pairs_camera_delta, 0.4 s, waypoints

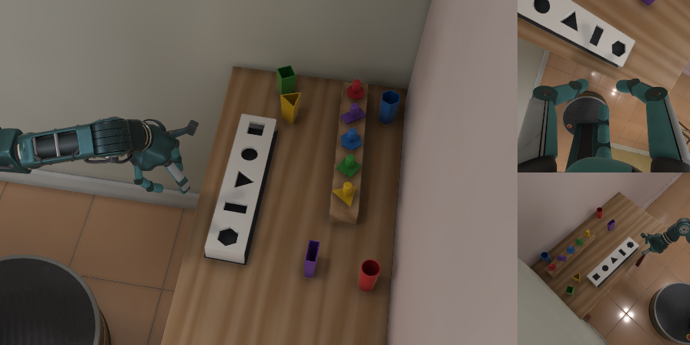R -178 17 1509, 28 59 76, -25 81 -53, 48, tips 0 -35 153, 27 16 153, -27 16 153. Base. Camera 2247, 0 -56 -83

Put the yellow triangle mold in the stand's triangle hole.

position x=+7 y=-12 z=+15 rotation rx=-0.9 ry=-1.8 rz=-4.2 grip=-33 thumb thumb_x=+0 thumb_y=+18 thumb_z=-6 index index_x=-20 index_y=-11 index_z=-8 middle middle_x=+20 middle_y=-11 middle_z=-8
